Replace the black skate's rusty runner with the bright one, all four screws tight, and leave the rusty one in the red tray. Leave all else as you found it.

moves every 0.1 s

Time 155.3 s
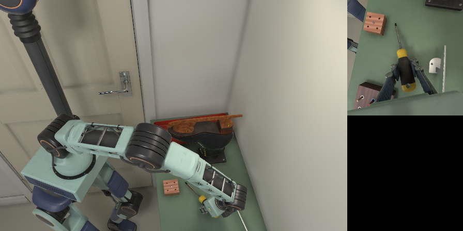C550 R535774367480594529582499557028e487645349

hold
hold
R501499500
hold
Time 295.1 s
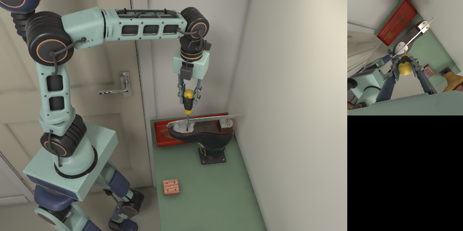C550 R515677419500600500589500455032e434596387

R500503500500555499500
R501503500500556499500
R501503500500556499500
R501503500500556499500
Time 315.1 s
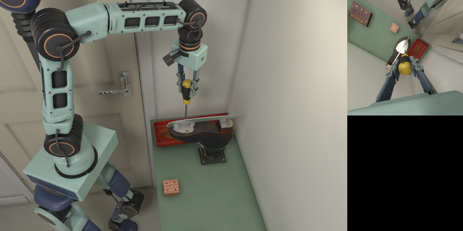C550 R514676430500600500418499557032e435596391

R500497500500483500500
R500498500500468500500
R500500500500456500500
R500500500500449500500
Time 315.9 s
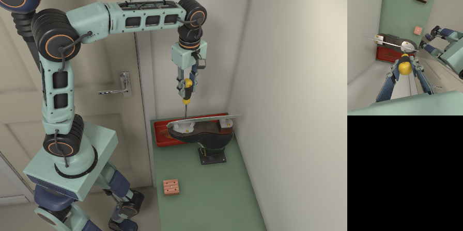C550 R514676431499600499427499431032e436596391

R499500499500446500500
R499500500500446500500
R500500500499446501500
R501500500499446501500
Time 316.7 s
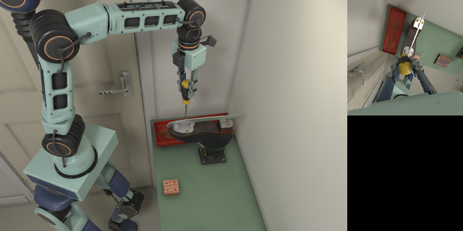C550 R514676430500600500575499434032e435596389

R501500500499446501500
R501500500500446501500
R500501500500445500500e501500495
R500501500500446500500
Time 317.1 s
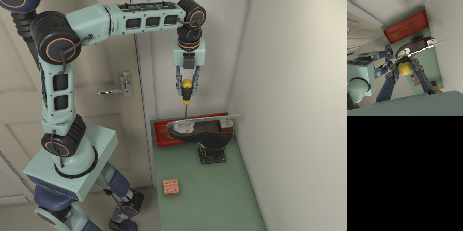C550 R514676430501600500599500510032e436596388

R501500500500446500500
R501500500500447500500
R500500500500454500500
R500501500500462500500
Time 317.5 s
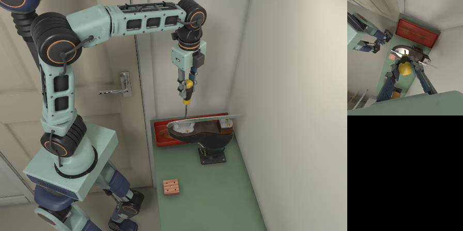C550 R514676430500600500566500575032e437596387

R500503500500477500500
R501504500500495500500
R500504500500516499500
R500504500500533499500
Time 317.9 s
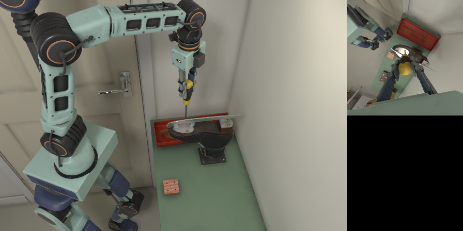C550 R514676430501600501569499573032e437596387

R500504500500545499500
R501504500500552499500
R501503500500555499500
R501503500500555499500
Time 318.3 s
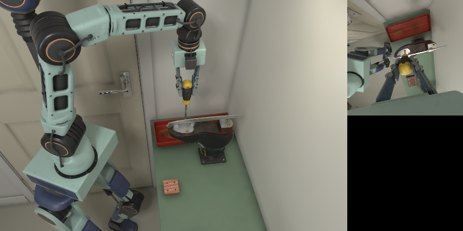C550 R514676430500600500600500505032e436596388

R500503500500556499500
R500503499500556499500
R500503500500556499500
R501503500500556499500
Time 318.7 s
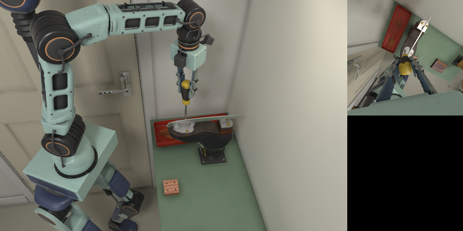C550 R514676430500600500571500430032e436596389

R501503500500556499500
R501503500500557499500
R500503500500557499500
R500503500500555499500
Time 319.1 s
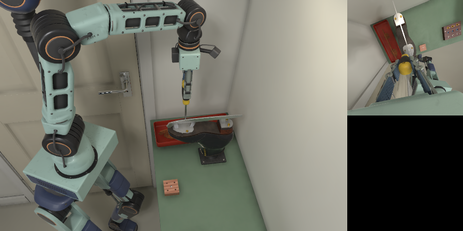C550 R514676430500600500495500400032e436596390

R501503500500556499500
R501502500500556499500
R501502500500557499500
R501502500500555499500
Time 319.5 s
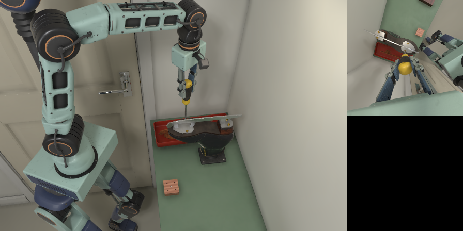C550 R514677431500600500423500436032e436596390

R501502500500555499500
R501502500500556499500
R501502500500556499500
R501502500500554499500
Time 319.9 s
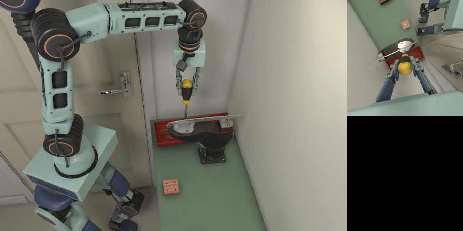C550 R514677431500600500401500513032e435596391

R501502500500549499500
R501502500500541500500
R501502500500524500500
hold
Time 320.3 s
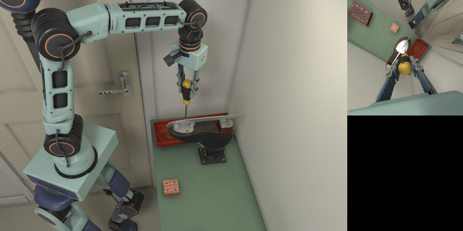C550 R514677431499600500418499557032e436596391

R500502500500503499500
hold
hold
R501499500500499500500
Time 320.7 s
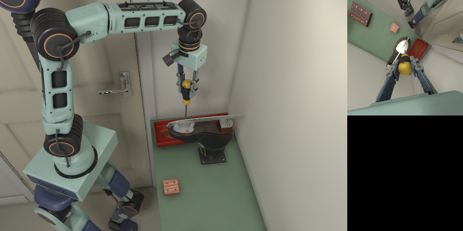C550 R514677431500600500418500558032e435596391

R501498500500496500500
R500498500500483500500
R499499500500468499500
R499499500500457500500
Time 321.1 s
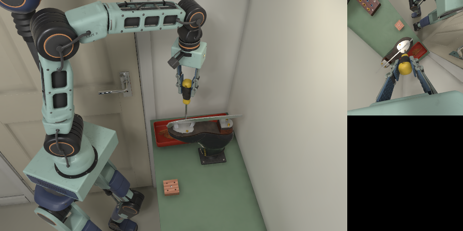C550 R514676431500600500403500526032e435596391

R500499500500450501500
R500500500500447501500
R500500500500445500500
R499500500500446500500
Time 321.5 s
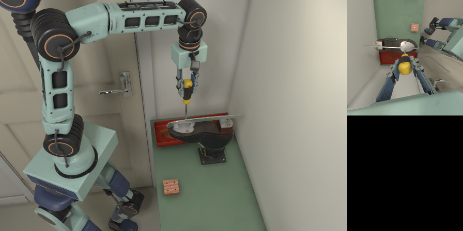C550 R514676431500600500415500448032e435596391

R499500500499445501500
R500500499499446501500
R500500500500445501500
R500500499500445500500
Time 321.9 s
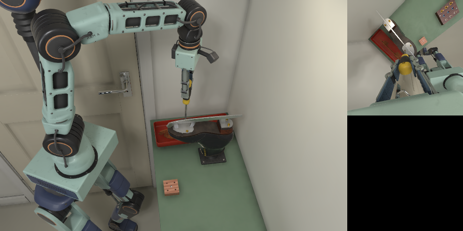C550 R514676430500600499481499402032e436596390

R500500499500446500500
R500500500500446501500
R500500500500445501500
R500500499500445500500
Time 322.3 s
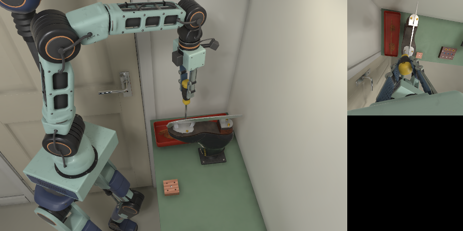C550 R514676430500600500560500420032e436596390

R500500499500446500500
R501500500499446500500
R501500500499446501500
R501500500500446500500
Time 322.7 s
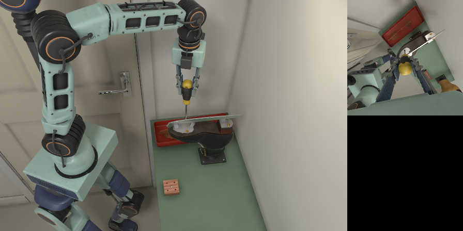C550 R514676430500600500599500489032e436596389

R500501500500445500500
R500501500500445500500e503501495
R501500500499446500500
R501500500500452500500
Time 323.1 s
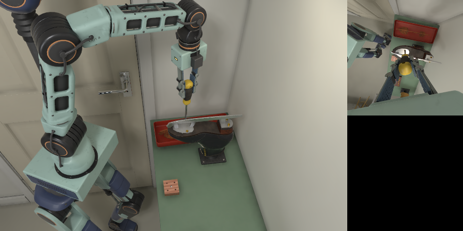C550 R514676430500600500576500565032e437596387

R500501500500461500500
R500503500500478500500
R500504500499494500500
R500504500500515499500
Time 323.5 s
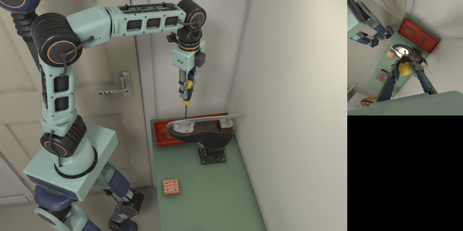C550 R514676430500600500559500581032e437597387

R501504500500533499500
R501504500500545499500
R501503500500553499500
R500503499500555499500
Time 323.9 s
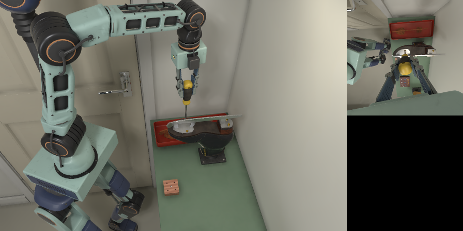C550 R514676430500600500597500525032e437596388

R500503499500556499500
R500503500500556499500
R501503500500555499500
R501503500500555499500
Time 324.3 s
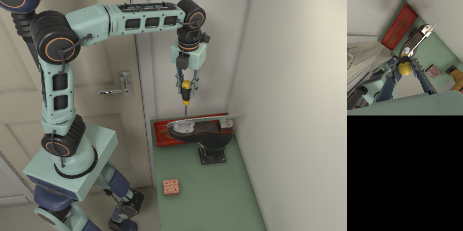C550 R514677430500600500584500445032e436596389

R501503500500556499500
R500503500500555499500
R500503500500556499500
R500503500500556499500
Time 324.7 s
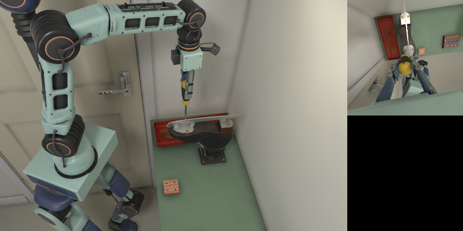C550 R514677430500600500516500401032e436596389

R501503500500556499500
R501502500500556499500
R501502500500556499500
R501502500500556499500
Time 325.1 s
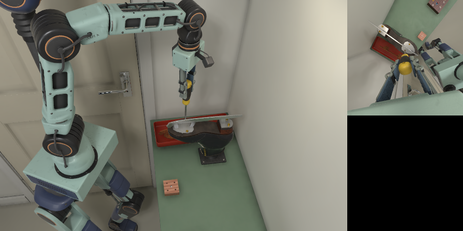C550 R514677430499600500438500422032e436596390

R501502500500556499500
R501502500500555499500
R501502500500555499500
R501502500500556499500
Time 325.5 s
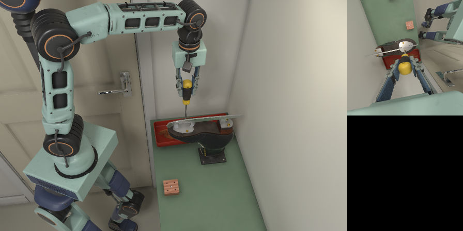C550 R514677431500600500400500493032e435596391

R501502500500555499500
R501502500500549499500
R501502500500541499500
R501502500500523500500
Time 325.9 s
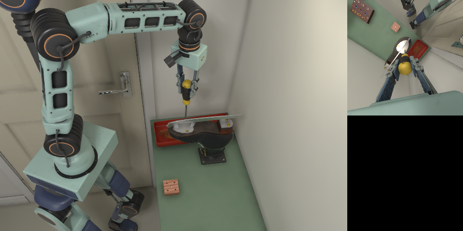C550 R514677431500600500416500555032e435596391

R501502500500509500500
hold
R500502500
hold
R500500500
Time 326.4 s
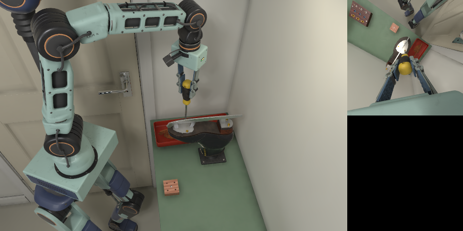C550 R514677431500600500418500558032e435596391

R500498500500497500500
R500497500500483500500
R500498500500468500500
R500500500500457500500
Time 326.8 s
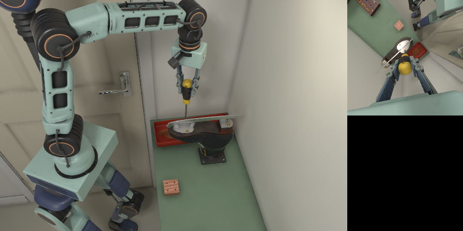C550 R514676431500600500404500527032e435596391

R500500500500449500500
R499500500500446501500
R499500500500446501500
R500500500500445500500
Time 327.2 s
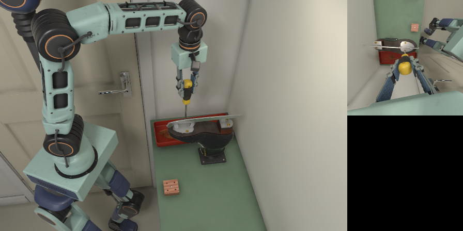C550 R514676431499600500415499448032e436596391

R500500500500446500500
R500500499499446500500
R500500499499446501500
R500500500500446501500
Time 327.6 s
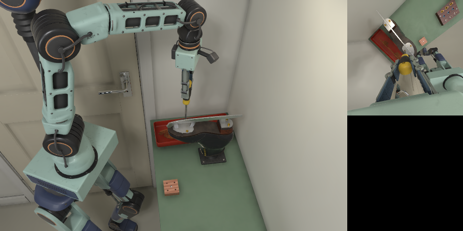C550 R514676430499600499481499402032e436596390

R500500499500446500500
R499500499500446500500
R500500500499447500500
R501500500499445501500
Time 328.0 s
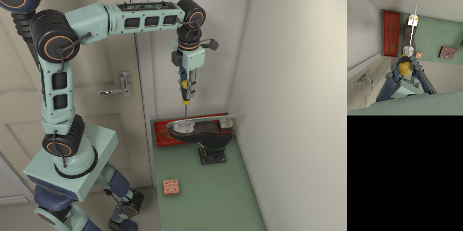C550 R514676430500600499559499420032e435596390

R501500500500445501500
R500500499500446500500
R500500500500446500500
R500500500499445500500
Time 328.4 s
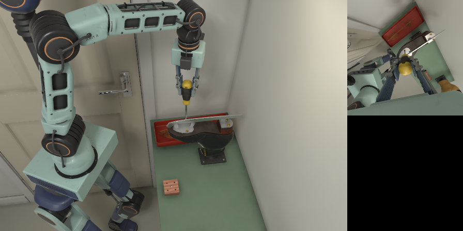C550 R514676430501600500599499489032e436596389

R501501500499445501500
R501501500500445501500
R501500500500446500500e503500494
R500500500500453500500
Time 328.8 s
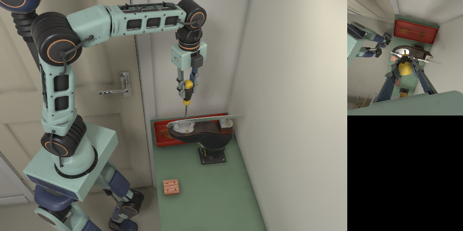C550 R514676430500600500576500565032e437596387

R500501500500463500500
R500503500500478500500
R500504500500495500500
R500504500500515499500
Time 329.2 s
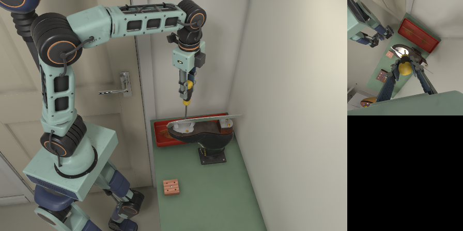C550 R514677430500600501559499581032e437596386

R500504500500533499500
R501504500500545499500
R501504500500552499500
R501503499500555499500
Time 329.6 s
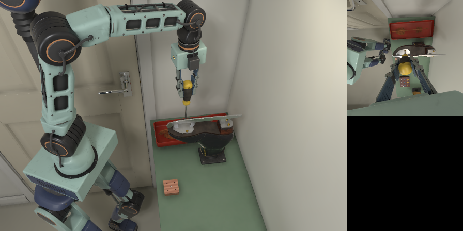C550 R514677430500600500597500525032e437596387

R500503499500556499500
R500503500500556499500
R500503500500555499500
R501503500500555499500
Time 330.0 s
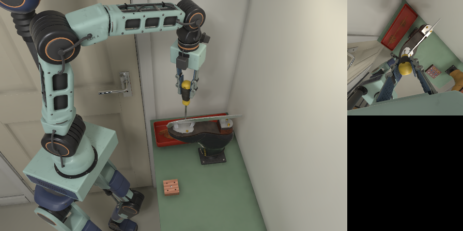C550 R514677430500600500584500446032e436596389

R501503500500556499500
R501503500500556499500
R500503500500556499500
R500503500500555499500
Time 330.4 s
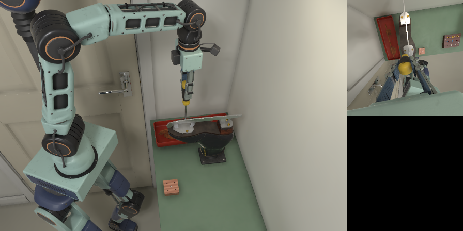C550 R514677430500600500516500401032e436596389

R501503500500555499500
R501503500500557499500
R501503500500556499500
R501502500500556499500
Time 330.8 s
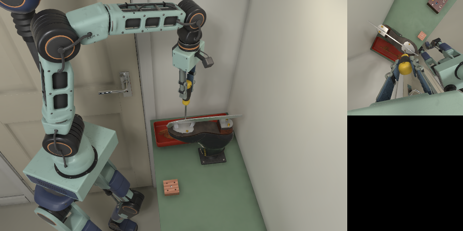C550 R514677430500600500438500422032e436596390

R501502500500555499500
R501502500500556499500
R501502500500555499500
R501502500500556499500
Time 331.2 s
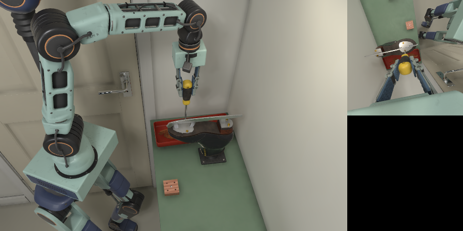C550 R514677431499600500400499492032e436596391

R501502500500554499500
R501502500500550499500
R501502500500540500500
R501502500500524500500
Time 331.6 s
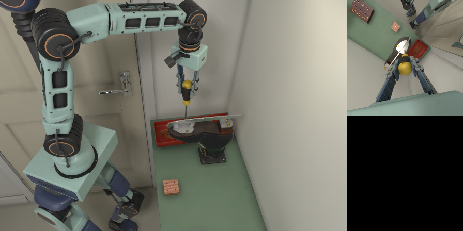C550 R514677431499600500417499555032e436596391

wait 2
R500502500
hold
R500500500
R500498500500497500500
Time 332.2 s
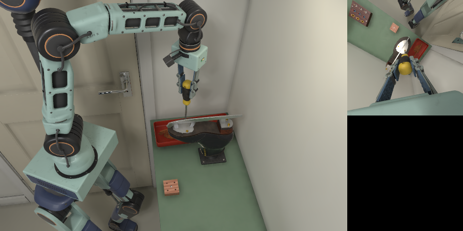C550 R514677431499600500418499558032e435596391

R500497500500483500500
R500498500500468500500
R500500500500456500500
R500500500500449500500
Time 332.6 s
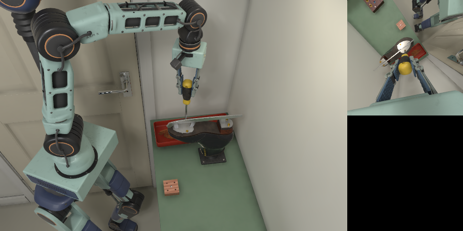C550 R514677430500600500401500517032e435596391

R499500500500447500500
R499500500500446501500
R499500500500446501500
R500500500500445500500
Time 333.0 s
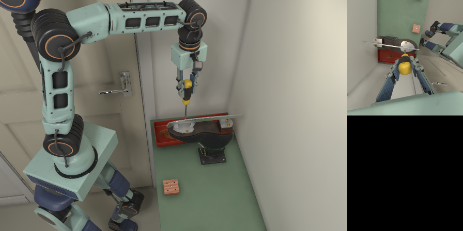C550 R514677431499600500420499440032e436596390

R500500499500445500500
R500500500499445500500
R500500500499445501500
R500500499500445501500
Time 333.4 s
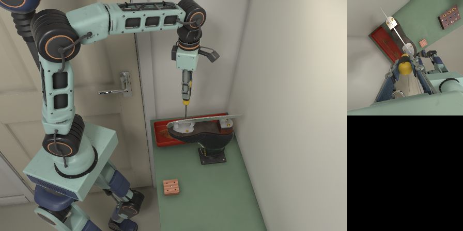C550 R514677430500600499490499400032e436596390

R500500499500445500500
R500500499500445500500
R500500500499446500500
R501500500499445501500
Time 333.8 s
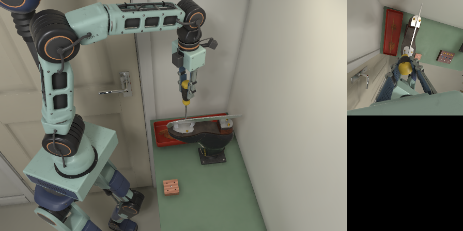C550 R514677430500600499567499426032e436596389

R501500500500445501500
R500500499500446500500
R500500500500446500500
R500500500499445500500
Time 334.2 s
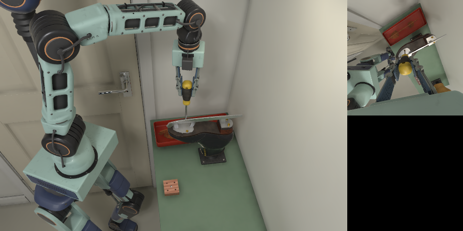C550 R514677430501600500600499500032e436596389

R501501500499446501500
R501501500500447501500
R500501500500453500500
R500500500500461500500
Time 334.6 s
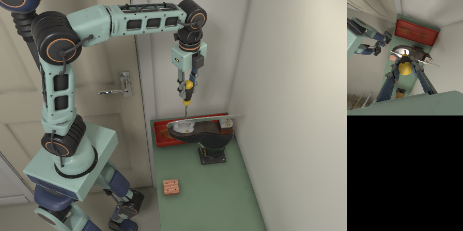C550 R514677430500600500571500570032e437596388

R500502500499477500500
R501504500500496500500
R500504499500522499500
R500504500500544499500
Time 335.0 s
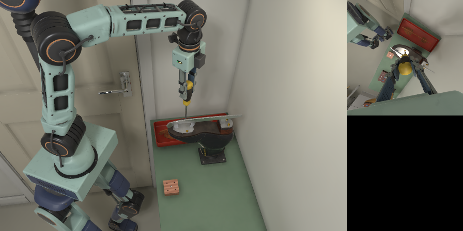C550 R514677430500600501566499575032e437596388

R500504500500554499500
R501503500500555499500
R501503500500556499500
R500503500500555499500
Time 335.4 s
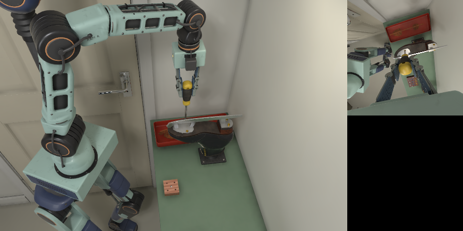C550 R514677430500600500600500504032e436596389

R500503500500556499500
R500503500500556499500
R501503500500555499500
R501503500500556499500
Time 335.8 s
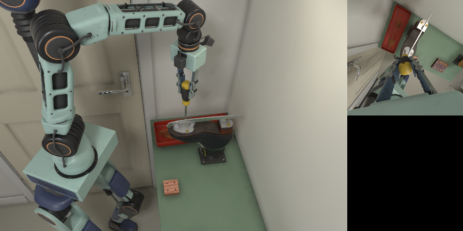C550 R514677430500600500570500428032e436596390

R501503500500556499500
R500503500500555499500
R500503500500556499500
R501503500500555499500
